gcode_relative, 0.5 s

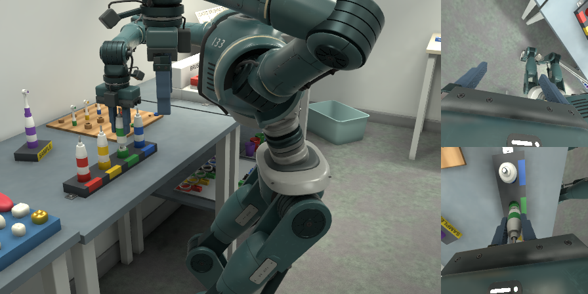R 377 -88 910, 0 0 -100, -92 40 0, 26. L 233 345 1138, 0 0 -100, 0 -100 0, 110. Base. Camera 199 1117 1381, -7 -91 -40, -100 8 1

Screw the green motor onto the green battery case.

T1 G91 G1 X-0.2 Y-0.6 Z-7.6 A0.0 B0.0 C0.0 S21.7
